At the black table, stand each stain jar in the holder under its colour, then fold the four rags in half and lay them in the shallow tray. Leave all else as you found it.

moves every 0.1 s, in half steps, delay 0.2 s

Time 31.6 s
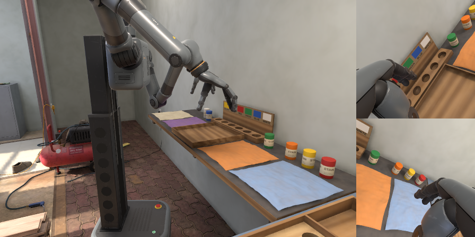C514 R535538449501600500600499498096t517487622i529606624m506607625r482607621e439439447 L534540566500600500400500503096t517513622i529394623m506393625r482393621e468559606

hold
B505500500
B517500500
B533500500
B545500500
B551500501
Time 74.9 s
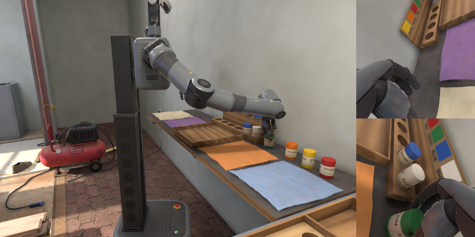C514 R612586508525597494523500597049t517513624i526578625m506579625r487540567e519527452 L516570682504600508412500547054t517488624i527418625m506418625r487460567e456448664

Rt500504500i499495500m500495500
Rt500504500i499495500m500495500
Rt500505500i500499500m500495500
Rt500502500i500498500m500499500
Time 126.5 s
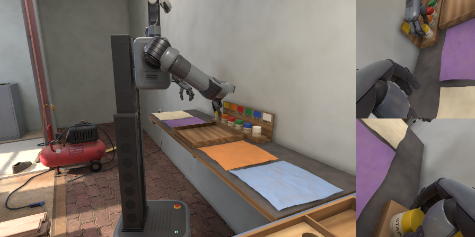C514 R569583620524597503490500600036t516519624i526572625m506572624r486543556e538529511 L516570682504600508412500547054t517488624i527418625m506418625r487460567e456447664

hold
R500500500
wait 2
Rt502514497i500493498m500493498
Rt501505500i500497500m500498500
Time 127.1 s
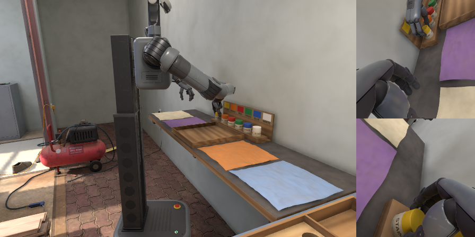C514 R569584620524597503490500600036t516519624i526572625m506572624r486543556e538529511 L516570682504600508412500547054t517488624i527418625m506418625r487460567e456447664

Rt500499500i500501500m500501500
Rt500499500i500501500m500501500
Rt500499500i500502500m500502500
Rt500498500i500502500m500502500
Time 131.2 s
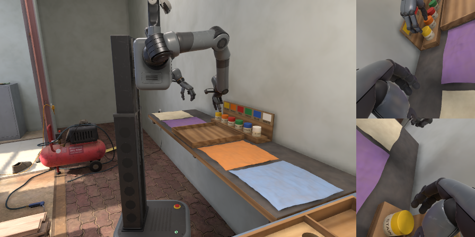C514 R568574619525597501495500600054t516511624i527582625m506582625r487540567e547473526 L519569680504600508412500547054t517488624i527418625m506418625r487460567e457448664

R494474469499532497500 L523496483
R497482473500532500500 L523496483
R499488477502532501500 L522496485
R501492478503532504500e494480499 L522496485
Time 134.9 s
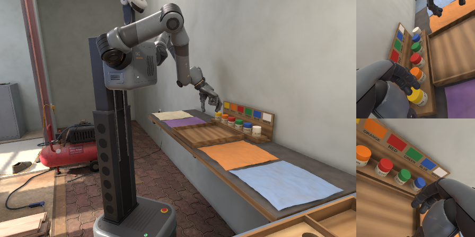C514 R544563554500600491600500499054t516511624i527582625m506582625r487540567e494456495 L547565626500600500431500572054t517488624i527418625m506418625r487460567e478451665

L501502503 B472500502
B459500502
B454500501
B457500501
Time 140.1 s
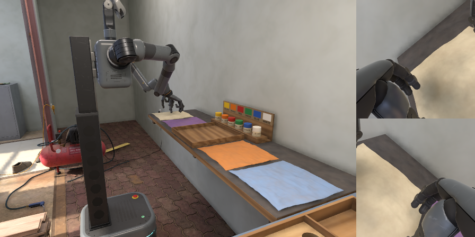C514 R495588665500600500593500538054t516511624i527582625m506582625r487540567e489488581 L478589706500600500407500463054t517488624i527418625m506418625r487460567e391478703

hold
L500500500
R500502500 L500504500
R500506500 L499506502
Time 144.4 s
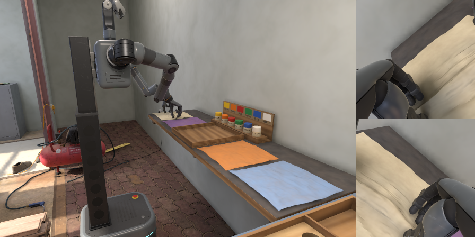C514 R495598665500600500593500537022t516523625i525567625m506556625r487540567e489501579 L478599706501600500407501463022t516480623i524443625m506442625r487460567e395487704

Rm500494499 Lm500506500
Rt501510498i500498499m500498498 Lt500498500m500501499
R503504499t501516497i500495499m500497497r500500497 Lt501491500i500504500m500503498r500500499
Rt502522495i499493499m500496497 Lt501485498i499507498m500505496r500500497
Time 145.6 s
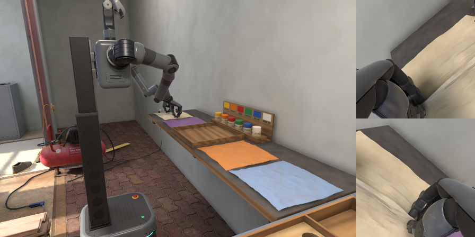C514 R496598665500600500593500537000t518540621i525558622m506549624r487540560e489502579 L478600706500600500407500463000t517467622i524451624m506453623r487460560e394487704

R500486500i500498500m500492497r500501498 L500486500
R500480500t500509497r500501499 L500480500
R501480498m500492496r500501499 L500478500t501486496r500499499
R501480498t500510497i500498499m500492496r500501499 L500480500r500498499
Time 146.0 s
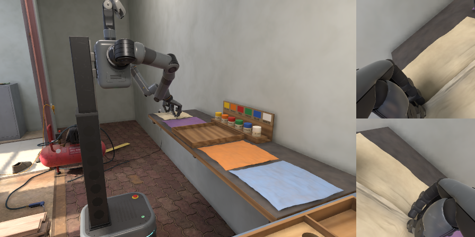C514 R496596665500600500593500537000t519541621i524557623m506548624r487541557e489501579 L478598706500600500407500462000t517468623i524452624m506455623r487459557e394486704

R500480500 L500480500i499508497
R500482500 L500482500
R501482498 L500482500t501485496
R500482500i500497499 L500482500
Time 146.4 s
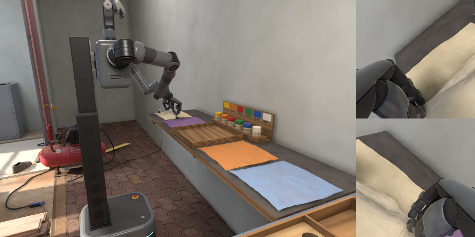C514 R496592665500600500593500537000t519541622i524557623m506548625r486543556e490498578 L478593706500600500407500462000t517468623i524452624m506455623r486457556e393482703

R500482500 L500480500
R500480500t500510496e504480497 L500480500
R500482500 L500482500t501484495
R500490500 L500490500
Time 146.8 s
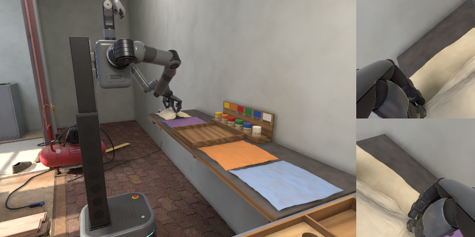C514 R496588665500600500593500537000t519541622i524556623m506548625r486543556e492496578 L478589706500600500407500462000t517468623i524453624m506455623r486457556e391480703

hold
hold
R501500498
hold
hold
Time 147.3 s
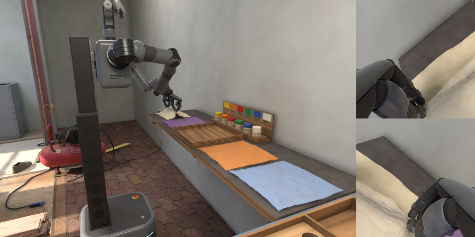C514 R496586665500600500593500537000t519541622i524556623m506548625r486543556e492493578 L478588706500600500407500462000t517468623i524453624m506455623r486457556e390478703

R500488500 L500486500
R500476500 L500474500
R498470499 L500470500
R498470499 L500470500
R501472498 L500470500
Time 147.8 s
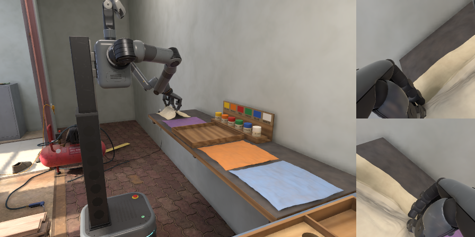C514 R496584665500600500593500537000t519541622i524556623m506548625r486543556e493492577 L478585706500600500407500462000t517468623i524453624m506455623r486457556e389476703

R500472500 L500472500
R500472500e504478497 L500472500
R500472500e503476499 L500470500
R500470500 L499470502e480494496
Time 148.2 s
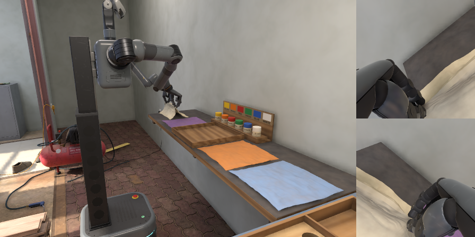C514 R496577665500600500593500537000t519541622i524556623m506548625r486543556e494488576 L478579706500600500407500462000t517468623i524453624m506455623r486457556e387473702

R498472499 L498472499
R500472500 L498472499
R503470499 L502470501
R501472498 L500472500
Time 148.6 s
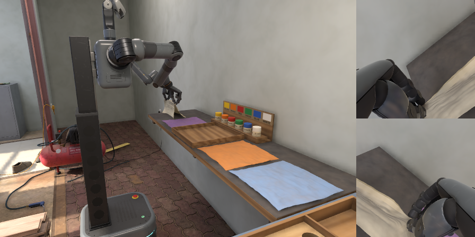C514 R495571665500600500593500538000t519541622i524556623m506548625r486543556e495484575 L478572706500600500407500462000t517468623i524453624m506455623r486457556e383471701

R498472499 L500472500
R500472500 L500470500
R500472500 L500470500
R500472500 L500470500
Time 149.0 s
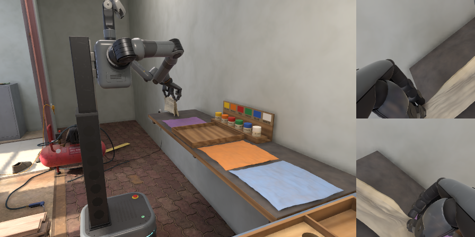C514 R496565665500600500593500538000t519541622i524556623m506548625r486543556e496480574 L478566706500600500407500462000t517468623i524453624m506455623r486457556e379469699

R500472500e500478496 L500472500
R500470500 L500472500
R500472500 L500474500
R499484497 L500482500
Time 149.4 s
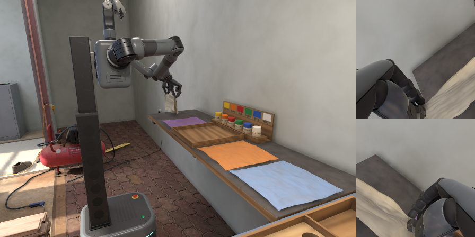C514 R496559665500600500593500538000t519541622i524556623m506548625r486543556e496477573 L478560706500600500407500463000t517468623i524453624m506455623r486457556e376468698

hold
hold
R502500501
hold
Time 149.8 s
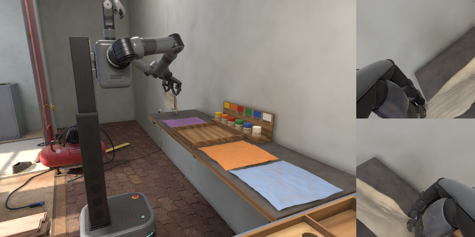C514 R495555665500600500593500538000t519541622i524556623m506548625r486543556e496475572 L478556706500600500407499463000t517468623i524453624m506455623r486457556e374467697

hold
hold
hold
L500500500501500498500
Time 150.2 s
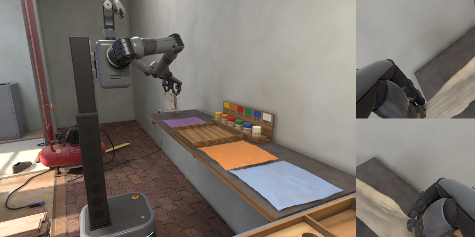C514 R496555665500600500593500538000t519541622i524556623m506548625r486543556e496475572 L478556706499600500407499463000t517468623i524453624m506455623r486457556e374467698

hold
hold
hold
hold
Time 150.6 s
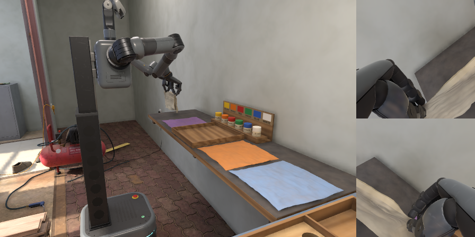C514 R496555665500600500593500538000t519541622i524556623m506548625r486543556e496475572 L478556706500600500407500463000t517468623i524453624m506455623r486457556e374467697

hold
hold
hold
hold
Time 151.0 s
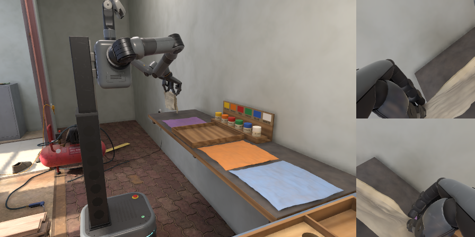C514 R496555665500600500593500538000t519541622i524556623m506548625r486543556e496475572 L478556706500600500407500463000t517468623i524453624m506455623r486457556e374467697

hold
hold
R501500498 L501500498
R507500488 L508500486
R515500472 L515500472500502500500
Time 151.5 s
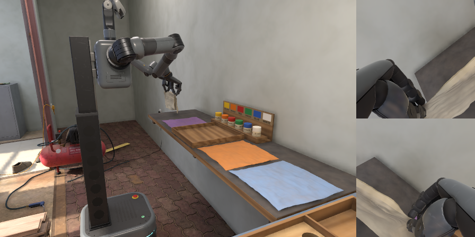C514 R496555665500600500593500538000t519541622i524556623m506548625r486543556e496475572 L478556706500600500407500463000t517468623i524453624m506455623r486457556e374467697

R524500456 L524500456501502498500
R531500444501498498500e525486454 L531498444
R533498440e524478447 L534498439502502496500
R533498440501498498500 L534498439
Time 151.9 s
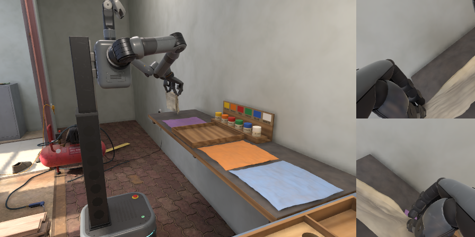C514 R500555658501600500593499538000t519541622i524556623m506548625r486543556e499474567 L482556699501600500407501463000t517468623i524453624m506455623r486457556e377467698

R533500440501500498500 L533500440501502498500
R533500443501500498500 L534500441501502498500
R535500444501498498500 L535500440500502496500e553500504
R536500442499498497500e512488445 L534500441
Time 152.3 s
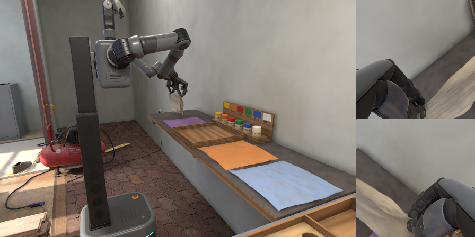C514 R507555645503600501592497539000t519541622i524556623m506548625r486543556e504470555 L489556686503600502406503465000t517468623i524453624m506455623r486457556e386468700

R534500441499500497500e508486447 L534498441502502496500
R533498443501500498500e508488440 L534500441
R535500444501498498500e506494439 L536500442501502498500
R538500443501498498500e503496440 L538498443500502496500
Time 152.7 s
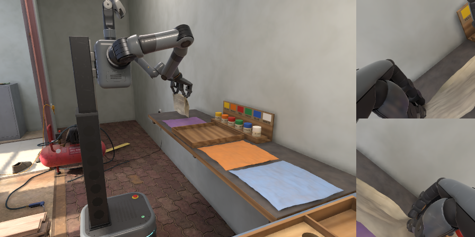C514 R515555632505600502592495539000t519541622i524556623m506548625r486543556e507468542 L497556673505600503406506466000t517468623i524453624m506455623r486457556e398468701

R538500443500500496500e501496439 L537500441500500496500
R535500444500500496500e498496446 L536500442502500496500
R537500445502498496500e495496443 L538500443502502496500
R537500445502498496500e493498442 L540498444500502496500
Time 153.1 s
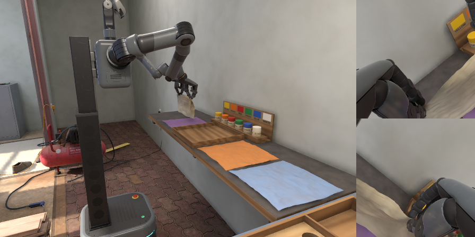C514 R523555620507600503591492540000t519541622i524556623m506548625r486543556e508467529 L505556661508600503406508466000t517468623i524453624m506455623r486457556e411469700

R539500446e491500445 L540498444500500496500
R539500446502500496500e489500446 L540500444502500496500
R539500446e486500447 L540500444502502496500
R539502446502498496500e485502448 L540498444502502496500
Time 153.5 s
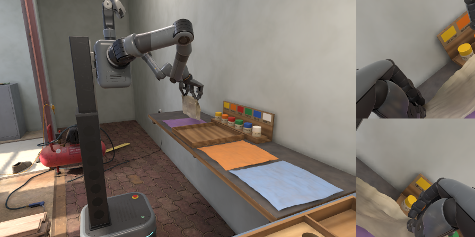C514 R532555608510599504591489541000t519541622i524556623m506548625r486543556e507466517 L514556649511599504406511467000t517468623i524453624m506455623r486457556e424471696

R540500447500498496500e484502450 L539498446501500494500
R540500447500500496500e483504452 L540500447
R540500447502500496500e481502455 L540502447502502496500
R540500447502500496500e480502457 L541498445502502496500
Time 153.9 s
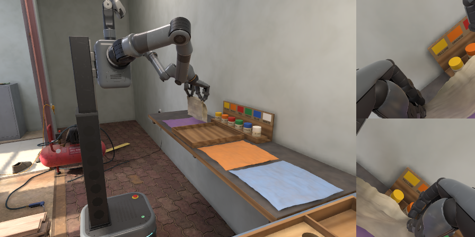C514 R541555596513599505590486542000t519541622i524556623m506548625r486543556e503467505 L523556637514599506406515468000t517468623i524453624m506455623r486457556e437473689

R540500447502498496500e480502462 L539498446502500496500
R540500447502498496500 L539500446500500496500
R540498447502500496500 L540500447500502496500
R540500447502500496500 L540500447502502496500
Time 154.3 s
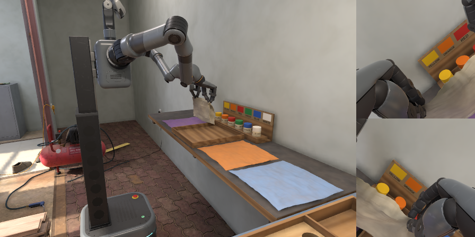C514 R550555584516599506589483542000t519541622i524556623m506548625r486543556e499467496 L532556625516598507407517469000t517468623i524453624m506455623r486457556e448476681

R540500447500500496500 L539500446503502495500
R539500446502500496500 L540500444
R538500448502498496500 L539500446500500496500e532510445
R538500448502498496500e484500480 L537500445500500496500
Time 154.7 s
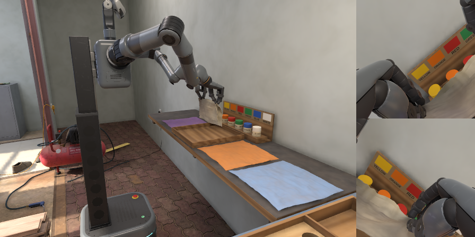C514 R559555573518598507588480542000t519541622i524556623m506548625r486543556e495468488 L542556613519598508407521471000t517468623i524453624m506455623r486457556e456480671

R539502446502500496500e488498484 L537500445502500496500
R539502446502502496500 L539502446502500496500
R537508445502500496500 L537506445500500496500
R538502448501500494500 L536504447501500494500
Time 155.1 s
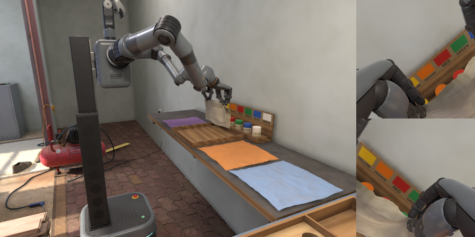C514 R568555561521597509588477543000t519541622i524556623m506548625r486543556e491469483 L550556601521597509407523471000t517468623i524453624m506455623r486457556e463481658

R528502461 L527502460
R515500476 L515500476
R506500489 L507500492
hold
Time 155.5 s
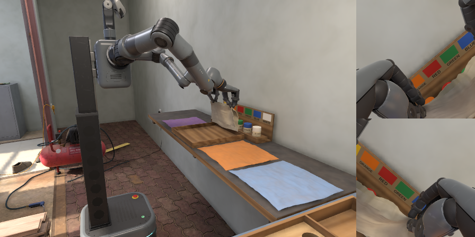C514 R575556551523597509587475542000t519541622i524556623m506548625r486543556e488472480 L557557591524597510408526471000t517468623i524453624m506455623r486457556e467486646

hold
L500500500
hold
hold
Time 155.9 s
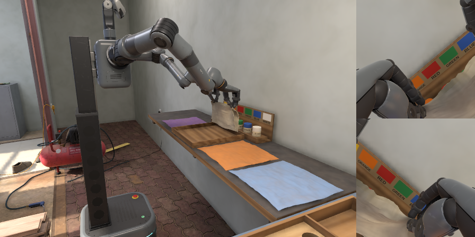C514 R575556550524597509587475542000t519541622i524556623m506548625r486543556e488472479 L558557590524596510408526471000t517468623i523453624m506455623r486457556e467487644

hold
hold
hold
hold
R501498503
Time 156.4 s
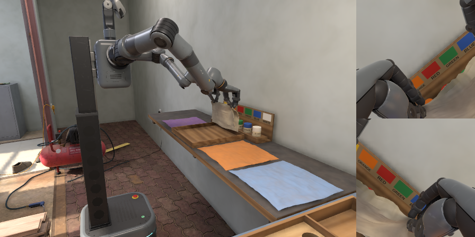C514 R575556550524597509587475542000t519541622i524556623m506548625r486543556e488472480 L558557590524596510408526471000t517468623i523453624m506455623r486457556e467487644

hold
hold
hold
hold
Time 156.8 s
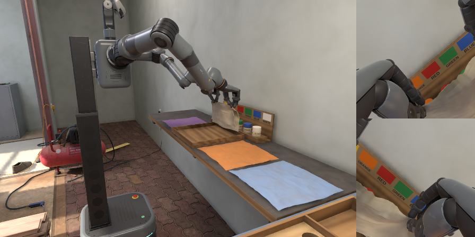C514 R576556550524597509587475542000t519541622i524556623m506548625r486543556e488472480 L558557590524596510408526471000t517468623i523453624m506455623r486457556e467487644

hold
hold
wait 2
R504504500 L504504502
R510510499 L510510503
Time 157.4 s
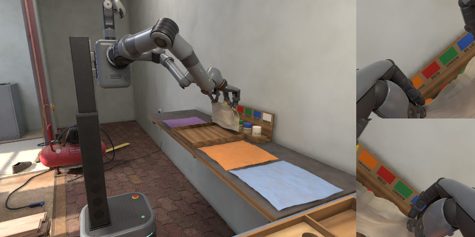C514 R576556550524597509587475542000t519541622i524556623m506548625r486543556e488472480 L558557590524596510408526471000t517468623i524453624m506455623r486457556e467487644

R514518496501498498500 L514518503
R515524494 L515524501500498500500
R504526493501500498500 L505528498
R489524494502500496500 L491526495499500497500
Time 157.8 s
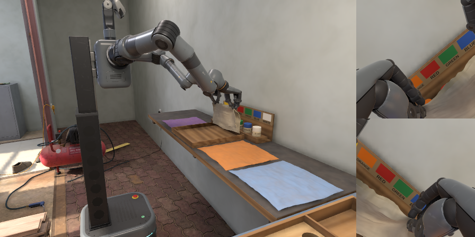C514 R578559550524597510587474543000t519541622i524556623m506548625r486543556e489474480 L560560591524597510408526471000t517468623i523453624m506455623r486457556e468489643

R480522491502500496500 L481522494500500496500
R475518491502500496500 L474520493502500496500
R474518493502500496500 L475520491502500496500e501506498
R475522491 L478522490502500496500e498504499
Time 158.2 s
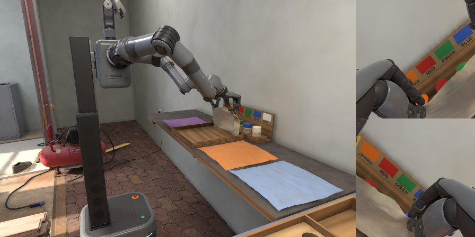C514 R576564548526596511586472542000t519541622i524556623m506548625r486543556e489479479 L558566590526596510409528470000t517468623i523453624m506455623r486457556e467493642

R478524490501500498500 L478522490502500496500e499508497
R480522491502498496500 L477522492
R477522492502498496500 L475522491501500498500
R475522491502500496500 L478522490502500496500
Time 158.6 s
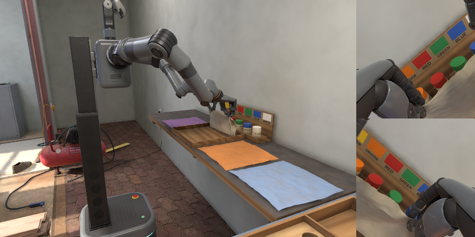C514 R571569546528595512585470542000t519541622i524556623m506548625r486543556e486481476 L553570588528595512409531471000t517468623i523453624m506455623r486457556e467494642

R477522492 L478524490
R480522491501500498500e494506494 L478524490501500498500
R477522492502500496500e494506494 L477522492502500496500
R477522492e494506494 L477522492502500496500
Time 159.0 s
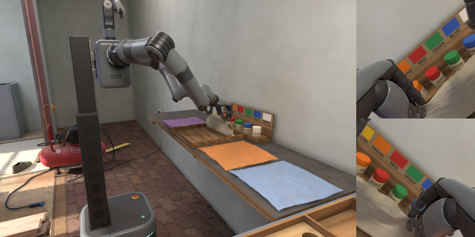C514 R566574544530594513585467542000t519541622i524556623m506548625r486543556e484485473 L548575586530595512410533471000t517468623i523453624m506455623r486457556e467497641

R477522492501500498500 L477522492
R478522490501500498500 L478524490500500496500
R480522491502500496500 L478524490e499514490
R479522493502500496500 L477524492502500496500e499510490
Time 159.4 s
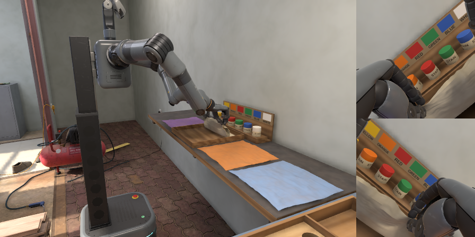C514 R561579542532594514584465541000t519541622i524556623m506548625r486543556e482486472 L544580584532594513411535471000t517468623i523453624m506455623r486457556e466501641

R477524492502500496500 L479524493
R477524492 L480524491501500498500
R480524491501500498500 L480522491502500496500
R479524493500500496500 L479524493
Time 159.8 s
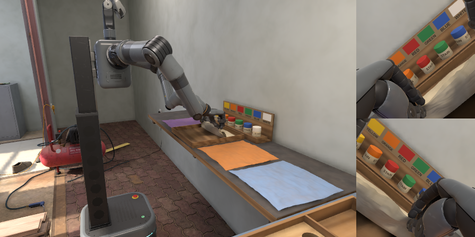C514 R556584541535593515583462541000t519541622i524556623m506548625r486543556e481488471 L539586582535593514412537472000t517468623i523453624m506455623r486457556e466504639

R479524493 L477524492502500496500
R477522492501500498500 L477524492
R478522490502500496500 L478524490501500498500
R480520491 L480522491502500496500e496512486
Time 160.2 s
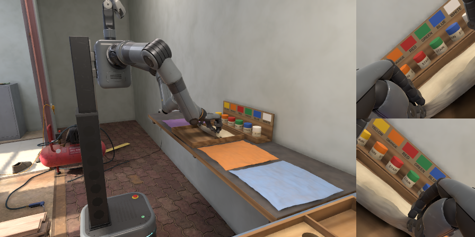C514 R552589539537592515582460541000t519541622i524556623m506548625r486543556e480491471 L534591580537592515413540472000t517468623i523453624m506455623r486457556e465508637

R483516493501500498500 L485516494e499504490
R490510497 L490510497
R494506499
hold
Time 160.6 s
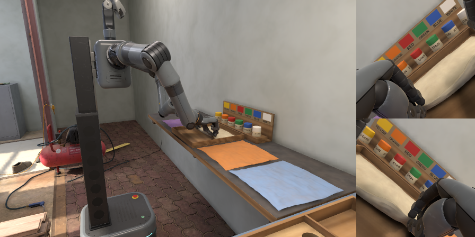C514 R548593537539591516581458540000t519541622i524556623m506548625r486543556e480493470 L531595579539591516413542473000t517468623i523453624m506455623r486457556e464511635

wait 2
Rt500508497i500498500m500494496r500500501 Lt501486496i500506498m500503498r500501501
Rt499499500i500503501m500504499r500499504 Lt500493498i500496500m500493500r500502504
Rt498490501i501508501m500515500r500497507 Lt500501500i501485501m500484501r500501507
Rt498486502i501509501m500516500r500499506 Lt500504500i502482501m500481501r500502509
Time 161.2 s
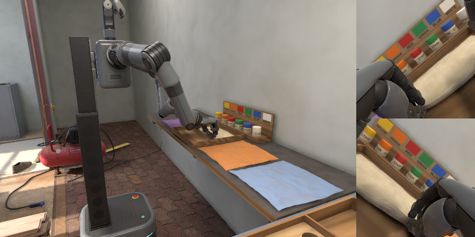C514 R548593537539591516581458540000t519541622i524557623m506548625r486543557e480494470 L530595578539591516413542473000t517468623i523453624m506455623r486457557e464511635

Rt498485502m500516500r500500506 Lt500507501i502483500m500484501
Rt499493501m500508500r500500504 Li501490500m500492501r500501504
Rm500503500 Li500496500
hold
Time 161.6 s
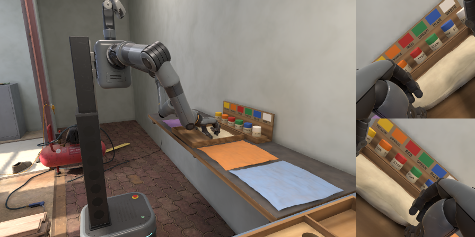C514 R548593537539591516581458540020t517528624i525565624m506565624r487541564e480493470 L530595578539591516413542473020t517471623i525435625m506435624r487460566e464511635

Rr500500501 L498500499
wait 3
R495494497t500495500i501506500m500506500 L494494499t500505500i500495500m500495500
R489488496t500489500i501512500m500511500 L489488496t500510500i501490500m500489500
R483482493t500485500i501515500m500515500 L483482493499498497500t500515500i501485500m500485500
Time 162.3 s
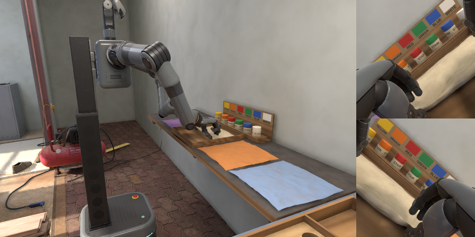C514 R548593537539591516581458540022t517527624i525566624m506566624r487540567e480493470 L530595578539591516413542473023t517473624i525433625m506434625r487460567e464511634

R480476491 L479478493i501489500
R481472494498500504500 L479472493498500504500
R483470498496500507500 L481468497498500508500
R484468500496500507500 L483468502497500510500
